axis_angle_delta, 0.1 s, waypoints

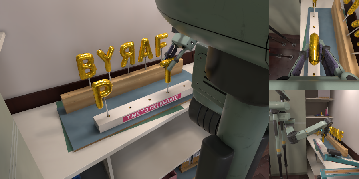R 626 -129 183, -5 67 -74, 100 8 0, 24. Camera 2 301 544, 78 -34 -53, -43 -90 -6

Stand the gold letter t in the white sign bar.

position: 0.0 0.0 -0.1; rotation: -0.02 0.17 0.99 0.3; gripper: 3.7
